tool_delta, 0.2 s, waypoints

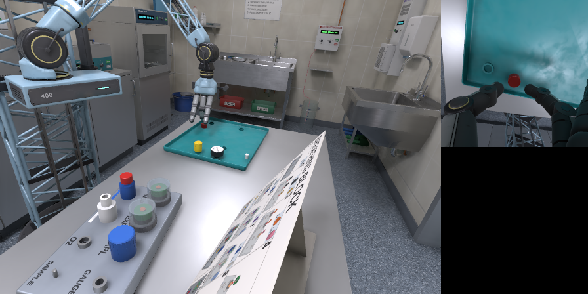R -50 377 1110, -1 100 -4, -15 -4 -99, 38, tips 0 -32 176, 30 124 157, 0 29 178, -30 125 157. Base. Camera 439, 3 43 90, 100 -6 0

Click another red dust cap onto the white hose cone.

R500501503500500500501t500500500i500500501m500500500r500500500 B500500500
